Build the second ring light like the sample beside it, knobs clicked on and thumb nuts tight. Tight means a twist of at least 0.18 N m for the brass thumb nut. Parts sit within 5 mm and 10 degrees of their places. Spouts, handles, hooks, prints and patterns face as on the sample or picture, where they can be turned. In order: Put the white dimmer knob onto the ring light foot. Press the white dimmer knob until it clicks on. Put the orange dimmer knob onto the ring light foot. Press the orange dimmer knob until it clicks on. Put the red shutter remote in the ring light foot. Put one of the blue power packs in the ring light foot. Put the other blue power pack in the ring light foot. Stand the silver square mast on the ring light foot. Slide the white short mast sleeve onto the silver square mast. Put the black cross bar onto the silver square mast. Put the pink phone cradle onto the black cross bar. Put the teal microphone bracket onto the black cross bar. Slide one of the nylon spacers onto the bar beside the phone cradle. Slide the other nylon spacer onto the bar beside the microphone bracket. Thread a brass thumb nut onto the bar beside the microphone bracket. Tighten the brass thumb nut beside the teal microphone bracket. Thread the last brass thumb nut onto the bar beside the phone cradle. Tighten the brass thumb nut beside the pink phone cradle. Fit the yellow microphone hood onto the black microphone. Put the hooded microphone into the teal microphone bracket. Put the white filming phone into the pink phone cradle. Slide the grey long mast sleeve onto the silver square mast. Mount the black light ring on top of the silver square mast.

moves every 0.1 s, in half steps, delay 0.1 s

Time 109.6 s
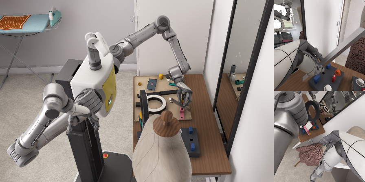C541 R429737460492597479588517545104t509490633i525612635m507613635r489613631e365749440 L562817577480570431419529552011t516464634i526436635m506436635r489454560e531732681

L529496455477478522500t502471488e521544482
L525508454477478522500t502471488
L523518453477478522500t502471488
L521532452477478522500t502471488
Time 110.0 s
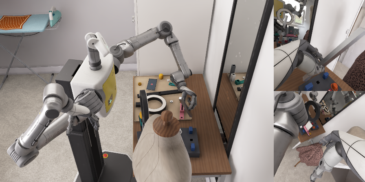C541 R429737460492597479588517545104t509490633i525612635m507613635r489613631e365749440 L568817567482554418409521534011t516463634i526436635m507436635r489454560e536742676

L519540454477478522500t502471488
L516552455477476522500t502471488
L513558456478476520500t502471488e517586457
L510562461481480519500t502471488e514582454
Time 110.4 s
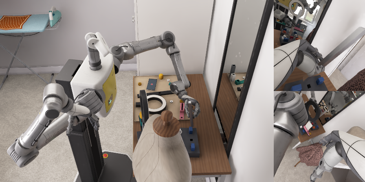C541 R429737460492597479588517545104t509490633i525612635m507613635r489613631e365749440 L573825556488538408402509517011t516463634i526436635m507436635r489454560e540760669

L505558468484484516500t502471488
L500546481488488511500t502471488
L498530493494492506500t502471488
L497514501497496503500t502471488
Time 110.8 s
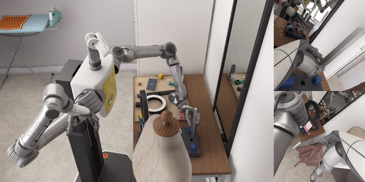C541 R429737460492597479588517545104t509490633i525612635m507613635r489613631e365750440 L575836550494527404400500506011t516463634i526436635m507436635r489454560e540772663

Lt502471488i497515494
Lt502471488
Lt502471488
Lt502471488
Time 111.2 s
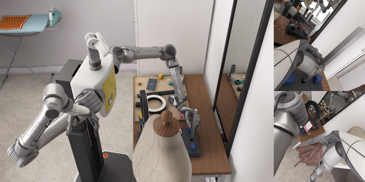C541 R429737460492597479588517545104t509490633i525612635m507613635r489613631e365750440 L575837550495526404400499505011t516463634i526436635m507436635r489454560e540773663

L497500501t502471488
L497502501498498499500t502471488
L497506501t502471488
L497506501498498499500t502471488
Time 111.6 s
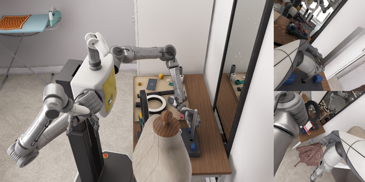C541 R429737460492597479588517545104t509490633i525612635m507613635r489613631e365750440 L575838550496526403400500504011t516463634i526436635m507436635r489454560e540774663

L497506501498498499500t502471488
L497508503t502471488
L497510503498500499500t502471488
L497510501t501471488
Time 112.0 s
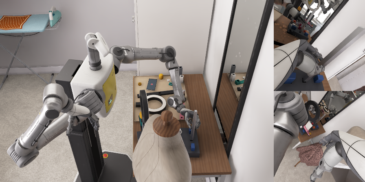C541 R429737460492597479588517545104t509490633i525612635m507613635r489613631e365750440 L575840550497525403400500503011t516463634i526436635m507436635r489454560e539776662

L499508502t501471488
L499508502t501471488
L499508504t501471488
L497510501t501471488
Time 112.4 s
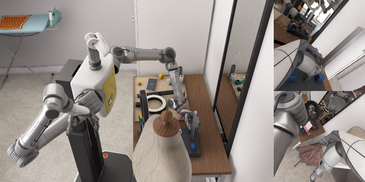C541 R429737460492597479588517545104t509490633i525612635m507613635r489613631e365750440 L575843550497525403400500503011t516463634i526436635m507436635r489454560e539778662

L497510501t501471488
L497508501t501471488
L499508504t501471488
L499508502t501471488
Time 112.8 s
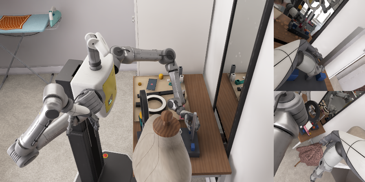C541 R429737460492597479588517545104t509490633i525612635m507613635r489613631e365750440 L575845550497525403400500503011t516463634i526436635m507436635r489454560e539779661

L497508501t501472488
L497508501t501472488
L499510504t501472488
L499508502t501472489
